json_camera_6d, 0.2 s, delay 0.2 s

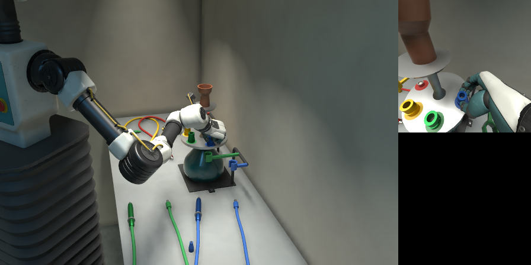R 44 21 1540, -17 53 83, 95 -13 28, 16, tips 10 33 123, 24 64 125, 7 64 126, -9 40 60, -21 39 54. Base. Camera 922, 1 -90 -44
{"arm": {"position": [0.044, 0.021, 1.540], "rotation": [-0.253, -0.840, 0.480, 0.952, -0.127, 0.279], "gripper": 0.016, "thumb": [0.010, 0.033, 0.123], "index": [0.024, 0.064, 0.125], "middle": [0.007, 0.064, 0.126], "ring": [-0.009, 0.040, 0.060], "little": [-0.021, 0.039, 0.054]}, "base": [0.000, 0.000, 0.000]}

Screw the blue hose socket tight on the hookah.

{"arm": {"position": [0.043, 0.021, 1.539], "rotation": [0.282, -0.836, 0.471, 0.944, 0.154, -0.292], "gripper": 0.000, "thumb": [0.022, 0.054, 0.116], "index": [0.021, 0.050, 0.121], "middle": [0.005, 0.052, 0.121], "ring": [-0.009, 0.041, 0.057], "little": [-0.021, 0.040, 0.053]}, "base": [0.000, 0.000, -0.001]}
